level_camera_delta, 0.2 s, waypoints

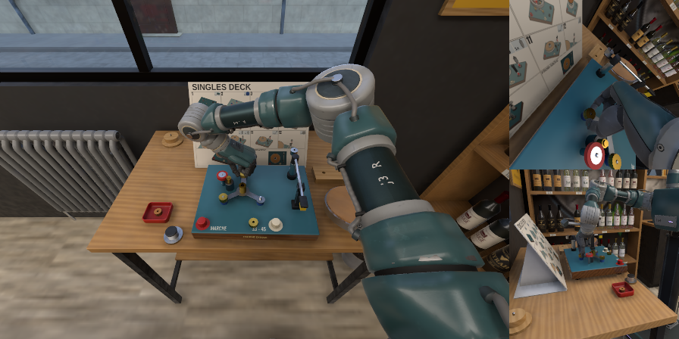R -34 464 439, 0 100 0, 100 0 2, 10, tips 13 29 124, 15 63 125, 7 44 63, -10 42 57, -22 42 51. Base. Camera 1345, 0 71 70, 100 0 0

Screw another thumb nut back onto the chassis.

R499499501501554500490t504514496i502488496m500500499r500501499l501499500 B500500500
